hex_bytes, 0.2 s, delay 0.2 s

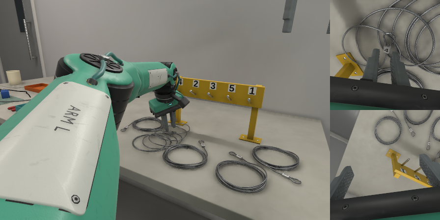R 347 -30 540, 0 100 0, -99 0 -14, 110. L 22 299 708, 13 95 29, -87 25 -42, 19. Camera 333, 1 32 95, 100 -2 0

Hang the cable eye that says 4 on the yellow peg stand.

800800800800800800000808806840800800800D3D
